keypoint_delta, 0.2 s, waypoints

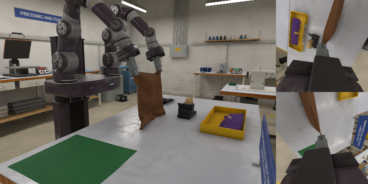R -13 78 853, 33 92 -21, 78 -39 -48, 2. L 118 76 1071, 21 89 -41, -84 38 39, 2. Base. Camera 1195, 0 19 98, 100 0 0

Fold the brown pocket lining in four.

R482523510489504508482510512 L482524510491504508484510510 B500500500
